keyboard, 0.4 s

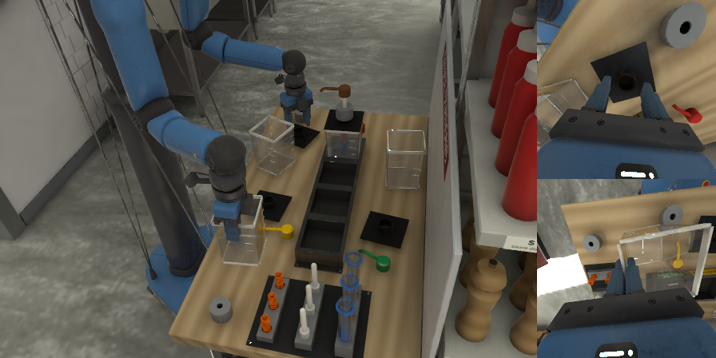R -155 749 702, -9 100 2, 18 0 98, 7. L 11 864 1278, 0 100 0, 91 0 41, 53. Base. Camera 920, -7 65 76, 99 10 0

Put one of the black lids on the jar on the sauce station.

R> d89 r17 w58 i1 e4 x7
